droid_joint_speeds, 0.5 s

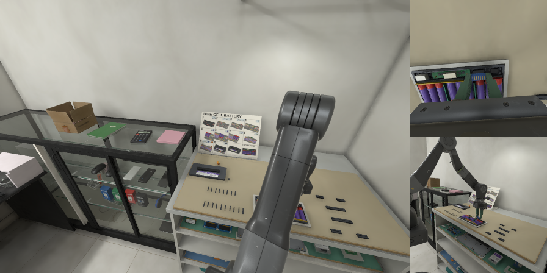R joints 9 45 87 0 49 -19, 547 -145 907, 0 0 -100, 18 -98 0, 29. Torso joints 486. Base. Camera -84 34 1552, 80 33 -50, 38 -93 0

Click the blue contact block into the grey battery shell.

[0.00, 0.05, 0.01, 0.01, -0.07, 0.01, 0.84, 0.000, 0.000, 0.000, 0.000]
